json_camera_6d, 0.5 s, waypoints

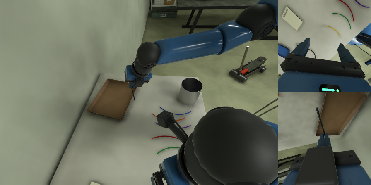R -31 -37 628, -27 35 90, -96 0 -29, 2. L 86 191 319, -4 62 79, 95 -23 22, 94. Camera 563, -6 -65 -75
{"right": {"position": [-0.031, -0.037, 0.628], "rotation": [0.095, 0.938, -0.334, -0.958, -0.005, -0.286], "gripper": 0.002}, "left": {"position": [0.086, 0.191, 0.319], "rotation": [-0.317, -0.754, 0.576, 0.948, -0.227, 0.224], "gripper": 0.094}}

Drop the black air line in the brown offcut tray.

{"right": {"position": [-0.115, -0.067, 0.622], "rotation": [0.087, 0.934, -0.348, -0.901, -0.075, -0.426], "gripper": 0.000}, "left": {"position": [0.086, 0.191, 0.319], "rotation": [-0.317, -0.754, 0.576, 0.948, -0.227, 0.224], "gripper": 0.094}}
